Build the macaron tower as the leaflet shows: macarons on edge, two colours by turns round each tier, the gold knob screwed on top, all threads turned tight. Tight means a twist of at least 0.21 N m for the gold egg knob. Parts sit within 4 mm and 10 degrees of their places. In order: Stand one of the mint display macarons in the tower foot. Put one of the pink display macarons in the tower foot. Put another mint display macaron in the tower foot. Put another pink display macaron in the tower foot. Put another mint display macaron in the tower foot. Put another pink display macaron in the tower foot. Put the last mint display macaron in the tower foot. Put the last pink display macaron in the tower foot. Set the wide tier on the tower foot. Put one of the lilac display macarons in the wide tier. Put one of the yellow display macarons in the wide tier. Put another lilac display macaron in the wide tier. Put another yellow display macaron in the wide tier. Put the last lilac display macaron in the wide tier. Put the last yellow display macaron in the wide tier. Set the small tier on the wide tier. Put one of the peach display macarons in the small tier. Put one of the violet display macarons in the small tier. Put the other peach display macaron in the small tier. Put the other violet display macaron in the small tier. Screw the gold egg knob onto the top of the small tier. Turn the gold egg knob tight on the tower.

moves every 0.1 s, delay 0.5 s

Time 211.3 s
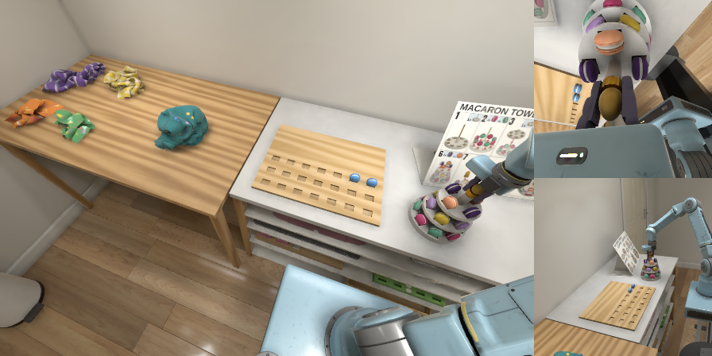C555 R643635325500600500530500405026e615540263

R494501500500549500500
R494502501500552499500
R495502503499553499500
R495501504500554500500
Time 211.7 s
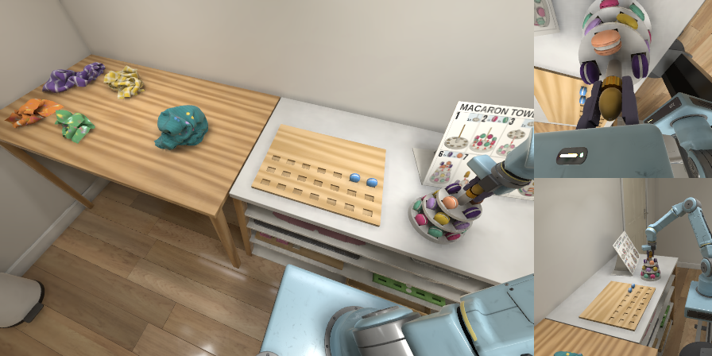C555 R642635325500600500511500401026e613538264

R496501505500555500500
R498501506500556500500
R499501506500555500500
R501501506500555500500e491501513
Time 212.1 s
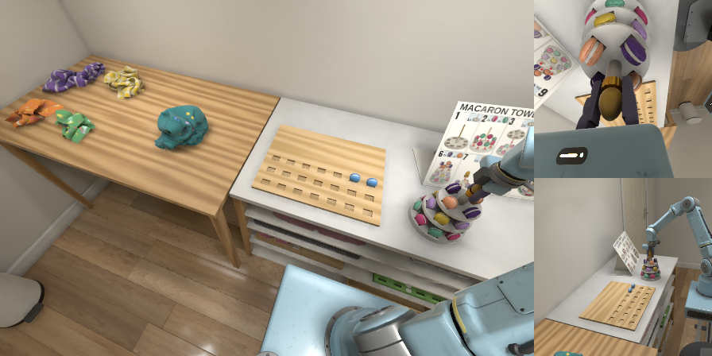C555 R640636326500600500440500420026e606535270

R502501506500555499500e492502513
R504501506500555499500
R505501505500556499500
R506501504500555499500
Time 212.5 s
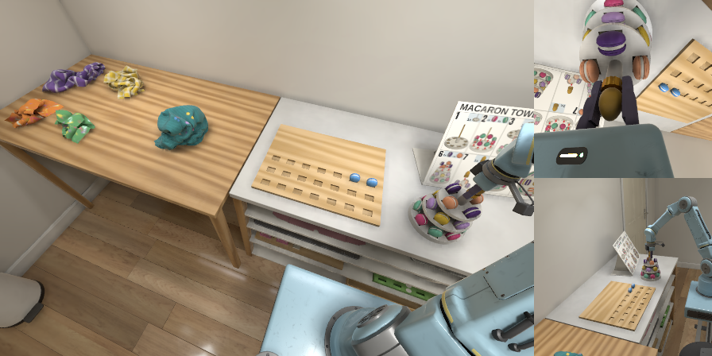C555 R638636328500600500400500491026e601534276

R507501503500555499500
R508501501500555499500
R508501500500555499500
R508501498499555499500
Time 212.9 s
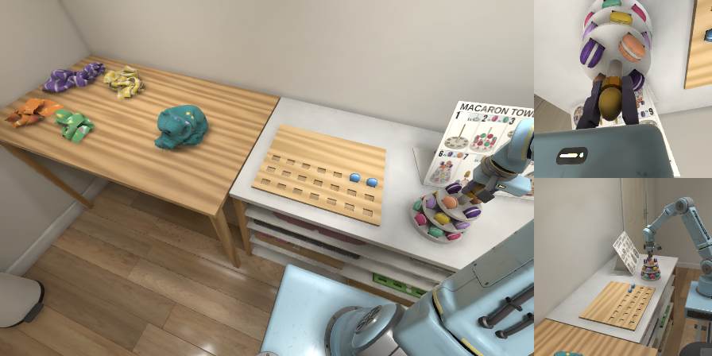C555 R639635331500600500427500568026e597535282

R508501497499555499500
R508501495499556499500
R507501494499555499500
R506501493499555499500
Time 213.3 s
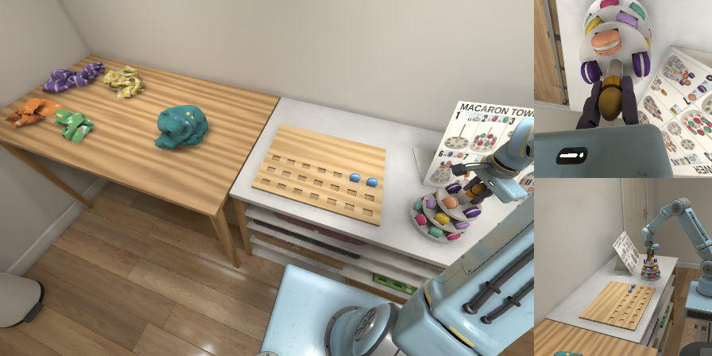C555 R641636332499600500502500600026e593536288

R505501492499556499500e491503511
R503501491499555499500
R502501491499555499500
R501501491499555499500
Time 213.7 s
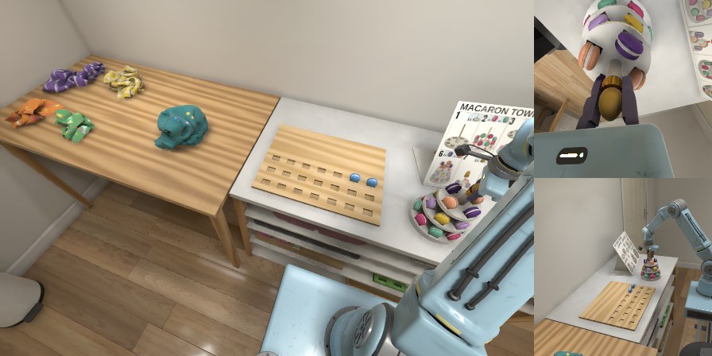C555 R644636331499600501575500566026e589537294

R499500491499555499500
R498500492499554499500
R497500493499551499500
R497500494499546499500
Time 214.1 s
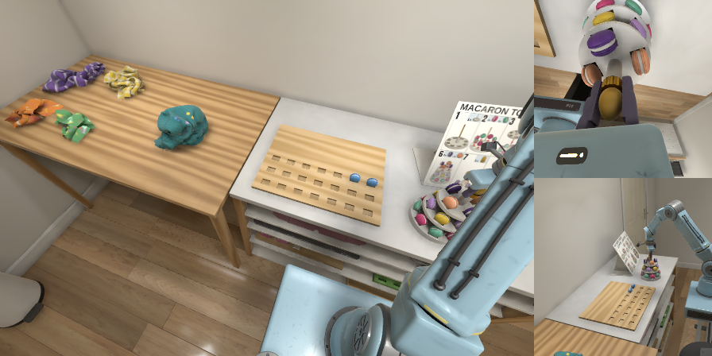C555 R645636328499600501599501487026e584539299

R497500495499537499500
R498500496499526499511e487511516
R499500497499514499500e490509513
hold
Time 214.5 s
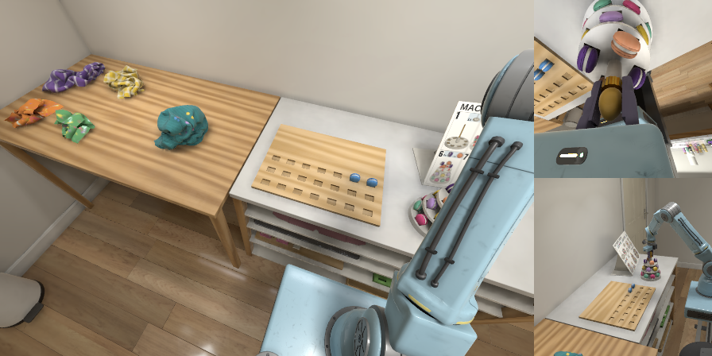C555 R643636326499600501559501419026e577542306

R500500499499501500500
R501501500499499500500
R502500498499491500500
R503499496500482500500
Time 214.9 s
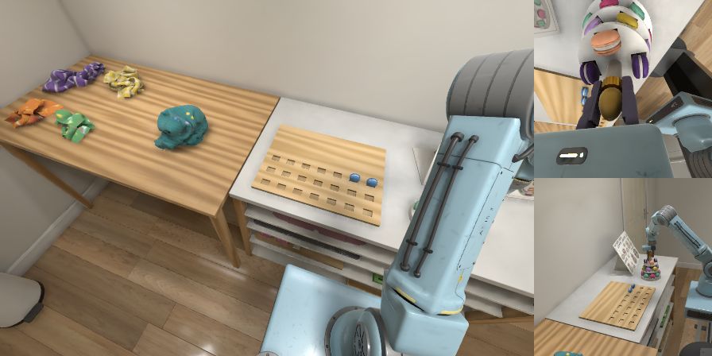C555 R642636325500600501513501401030e572545312

R505499498500470500500
R506500502500458501500
R507500505500451501500
R506499506500448501500
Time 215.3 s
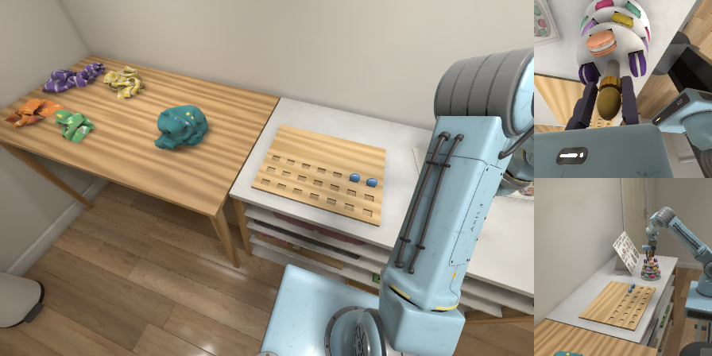C555 R642636325500600500514500401038e573545312

R504500508500445501500
R504500509500445500500
R502500509500445500500
R499500509500444501500
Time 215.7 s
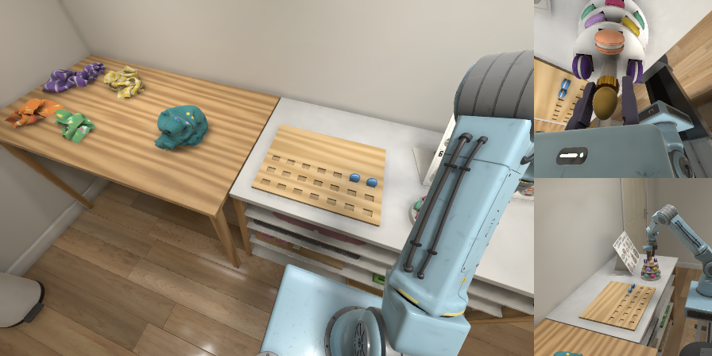C555 R644636325500600500561500421038e578542306

R498500509500445501500
R496500508500445501500
R494501507500446501500
R493500506500445500500
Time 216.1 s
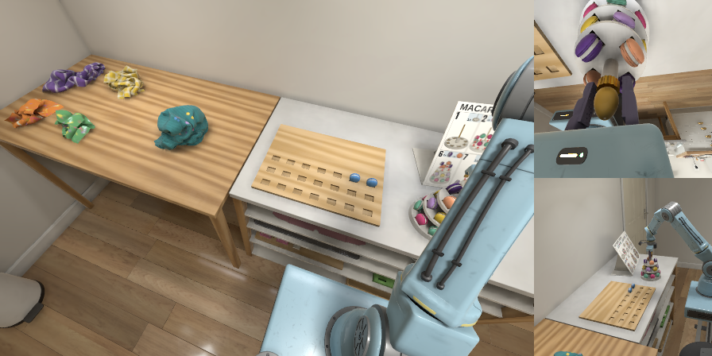C555 R646636328500600500600500491038e585539300

R492500504500445500500
R491500502499445501500
R491500500499446501500
R491500499500445500500
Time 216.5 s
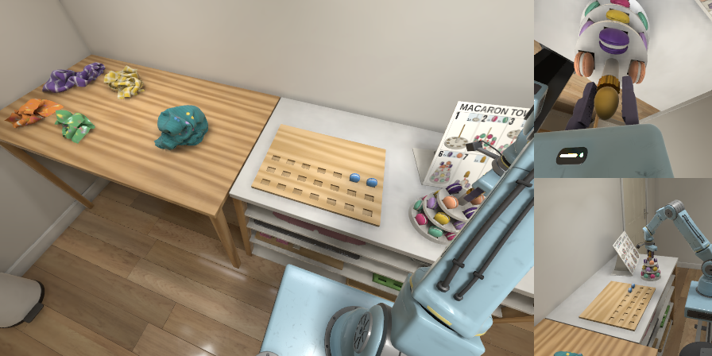C555 R645636331500600500573500569038e590538294

R492500497500444500500
R493500495500445501500
R493500494500445501500e511497482
R495500492500445500500
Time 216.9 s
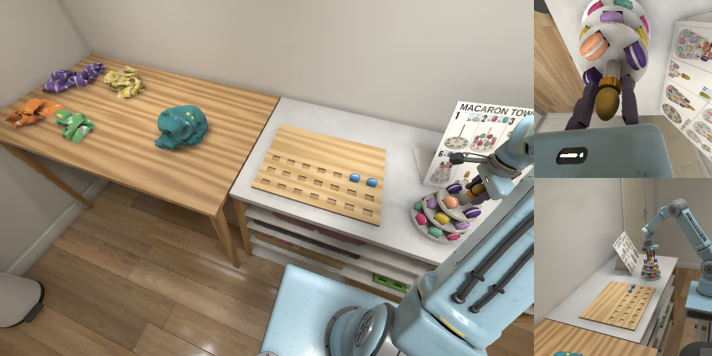C555 R642636333500600499498500600038e593536289

R497500492500445500500
R498500492500446501500
R500500491500445501500
R502500491500445501500
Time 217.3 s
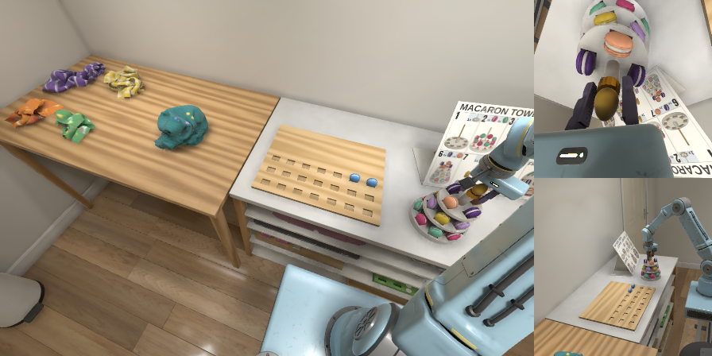C555 R638636331500600500424500565038e596534282

R504500492500444500500
R506500493500445500500
R507500495500446500500
R508501497500447501500
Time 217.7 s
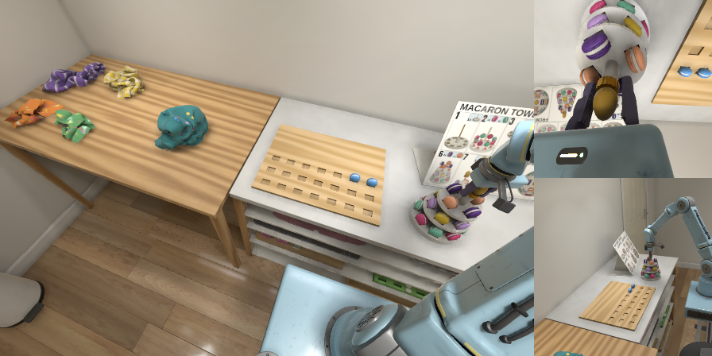C555 R637636328500600500401500487038e601534275

R508501498500451501500
R508500500500455500500
R506500501500463500500
R504500501500473501500
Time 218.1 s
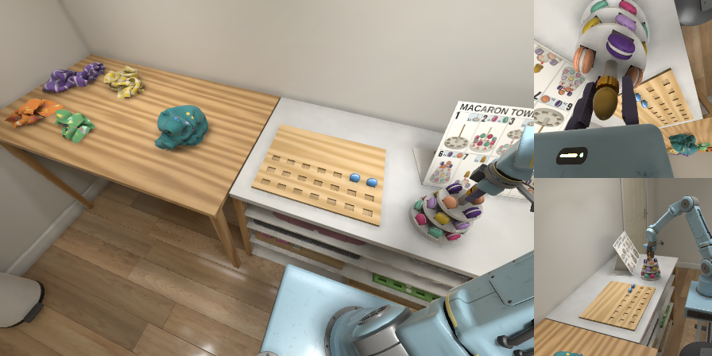C555 R639636324500600500443500417038e606535268

R502500500500485500500
R500500500500495500500
hold
hold
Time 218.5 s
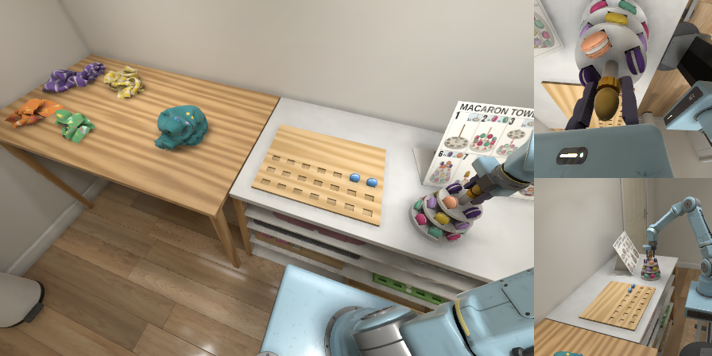C555 R642636324500600500512500401038e612538264

hold
R500500502
R500501504500500500462
hold
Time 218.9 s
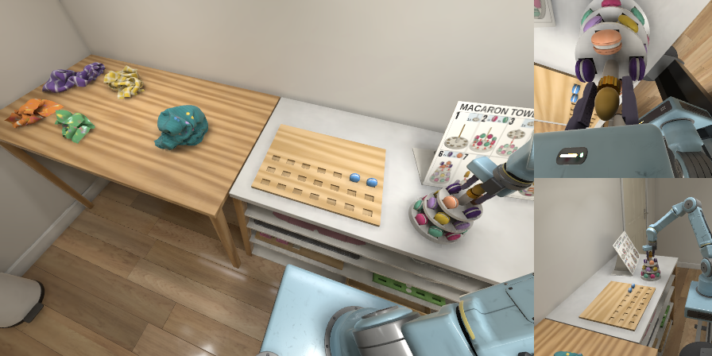C555 R643636324500600500531500405038e613538263

R500500501
hold
hold
hold
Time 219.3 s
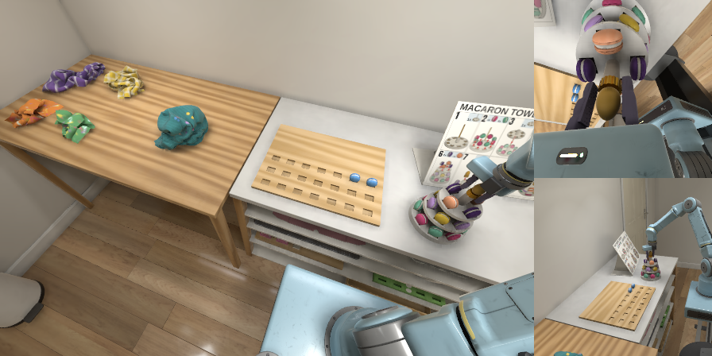C555 R643636325500600500531500405036e613539264

R500500501500502500500
R499500500500509500500
R498500500500519500500
R496500500500532500500
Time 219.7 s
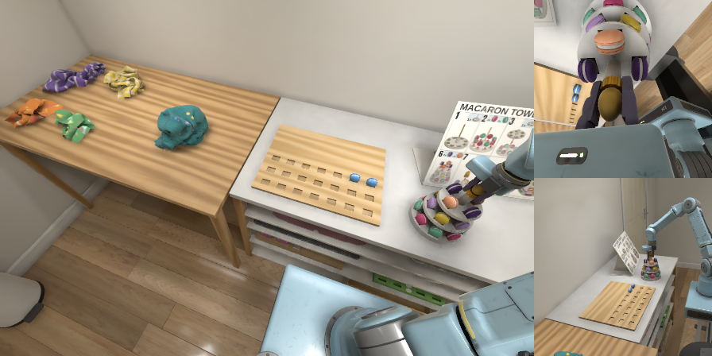C555 R643636325500600500531500405027e614539264

R495501500500542499500e490495507
R494501501500550499500
R494501502500553500500
R495501504500555500500
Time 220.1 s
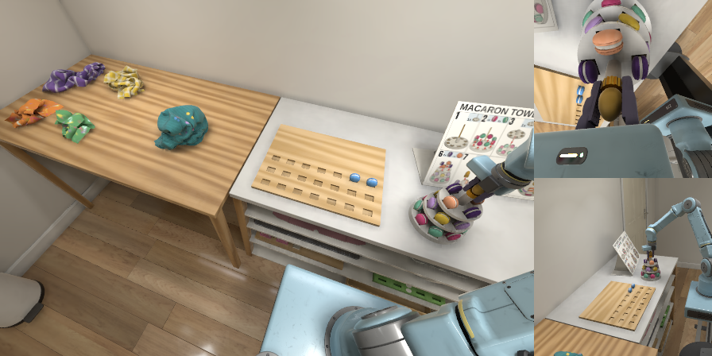C555 R642636325500600500516500401027e612538265

R495501504500555499500
R496501505500556499500
R498501506500554499500
R499501506500555500500
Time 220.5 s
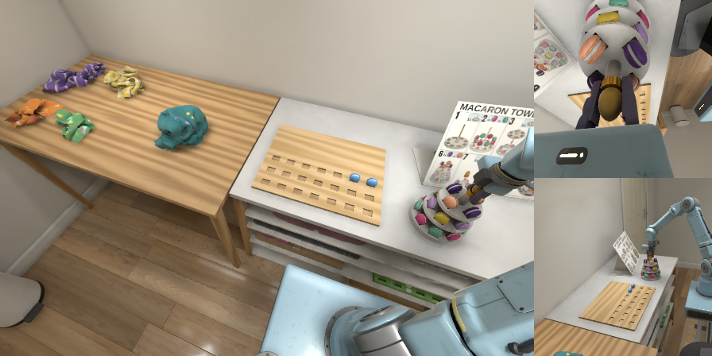C555 R640636325500600500447500415027e607536269

R500501506500555499500
R502501506500554499500
R503501505500555499500
R504501505500556499500
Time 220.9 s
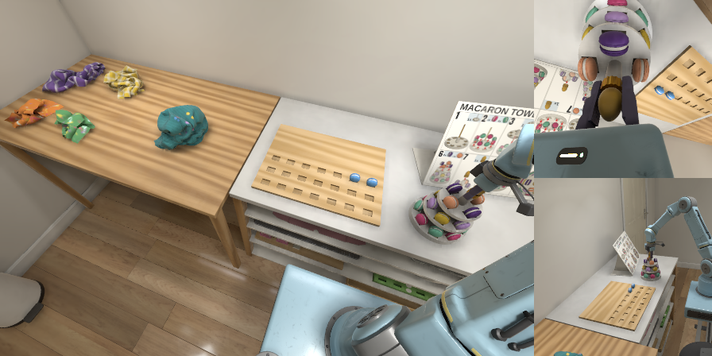C555 R639636328500600500402500482027e601534276

R505501504499555499500
R506501503499555499500
R507501501500555499500
R507501500500555499500e494503512
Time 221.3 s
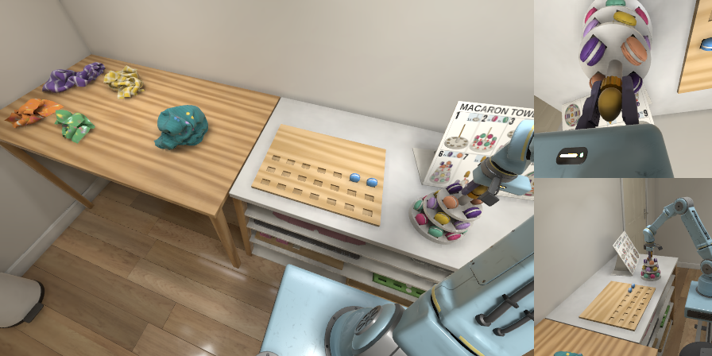C555 R639636330500600500421500561027e597535282

R507501499500554499500
R506500497500554500500
R506500496500555499500
R505500495500555499500
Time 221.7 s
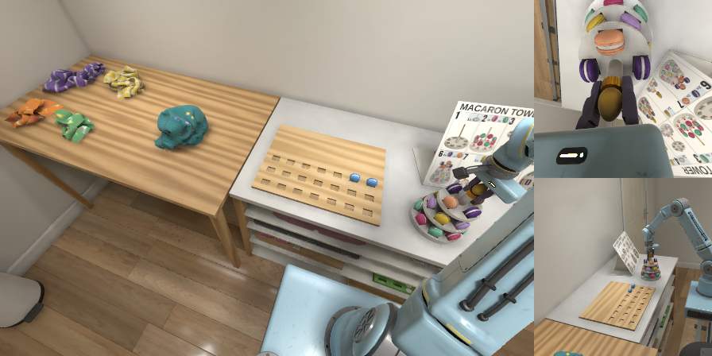C555 R642636332500600500493500600027e593536289

R504500494500555499500
R503500493500555499500
R502500493500556499500
R501500493500555499500
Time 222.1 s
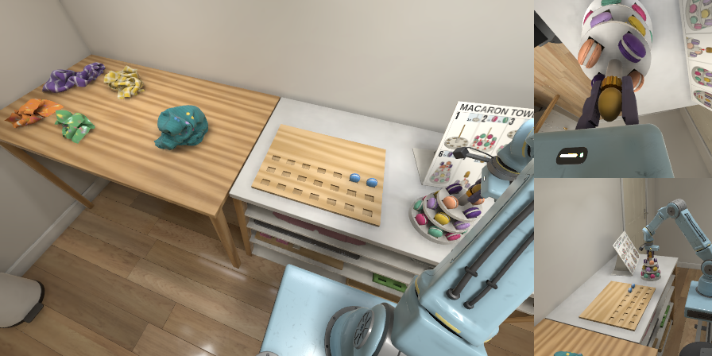C555 R644636331500600500569500573027e589538294

R500500493500555499500
R498500493500554499500e486506513
R497500493499554499500e484507513
R497500495499550499500e484508515
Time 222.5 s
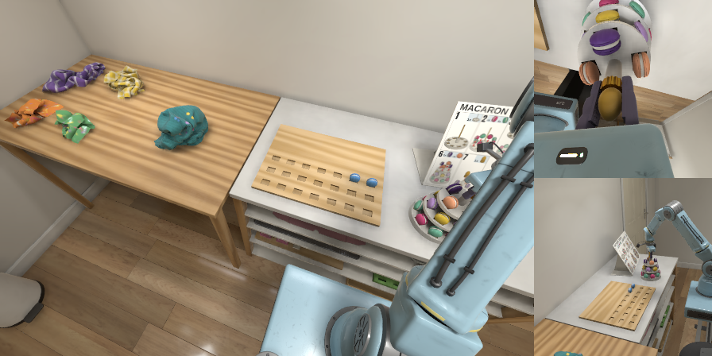C555 R645637328499600500600501497027e584540300

R496499496499546499500
R497499497499535499500
R498499497499524499511
R500499498499513499500e492507509
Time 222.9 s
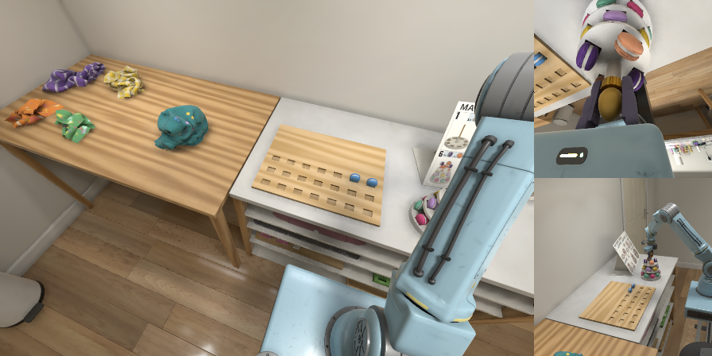C555 R644636326499600500566501425027e578542306

hold
hold
R500500499500498499500
R501500498500491500500
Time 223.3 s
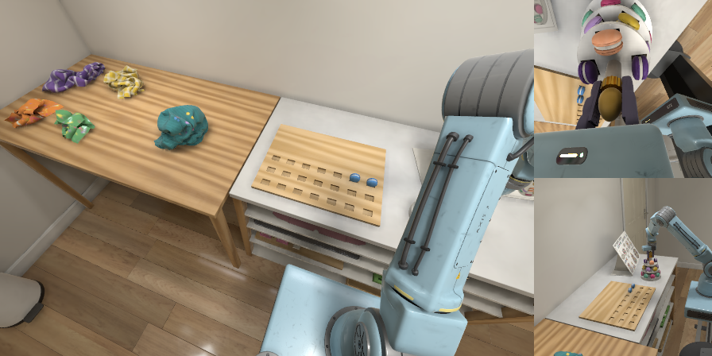C555 R642637325499600501517501401027e573546312

R503499497500481500500
R506500498500468500500
R506500501500457501500
R507500505499450501500
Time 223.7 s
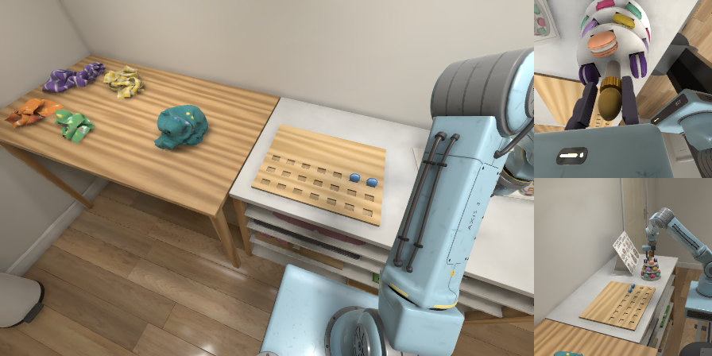C555 R642636325500600500514500401038e572546313

R506500507499446501500
R504500508500446501500
R503500508500445501500
R502500509500446500500
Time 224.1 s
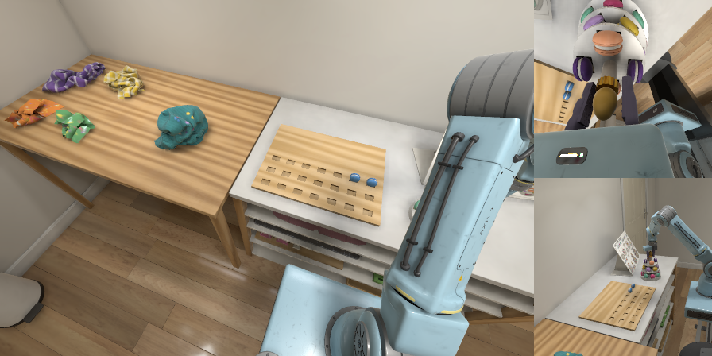C555 R644636324500600500556500417038e576543308

R499500510500445501500
R497500509500445501500
R496500507500446501500
R494500507500445501500
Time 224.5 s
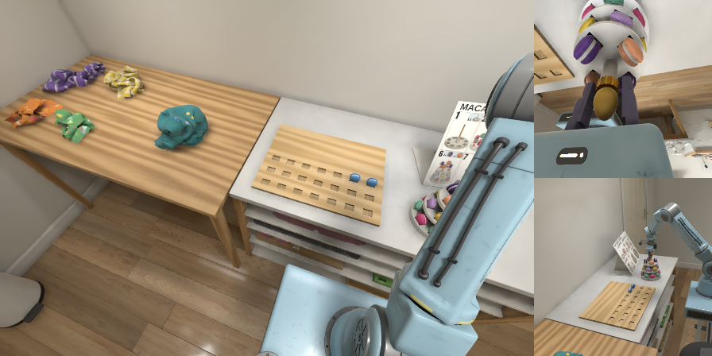C555 R646636327500600499599500485038e583540302

R493500506500444501500
R492500504500446500500
R491500502500445500500
R491500500500445501500
